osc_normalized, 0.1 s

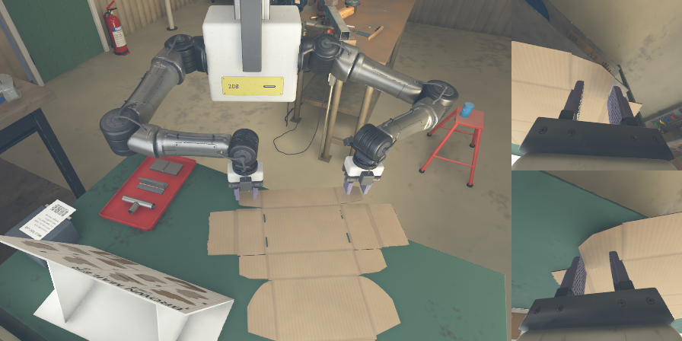R 450 -9 884, 0 0 -100, -9 100 0, 40. L 423 316 884, 1 -5 -100, -8 100 -5, 40. Base. Camera 1096 42 1605, -72 -2 -70, -3 100 -1

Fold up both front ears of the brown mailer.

[0.004, -0.008, -0.052, 0.056, 0.008, 0.004, 0.15, -0.004, 0.006, -0.048, -0.033, 0.005, 0.003, 0.14, 0.000, 0.000, 0.000]
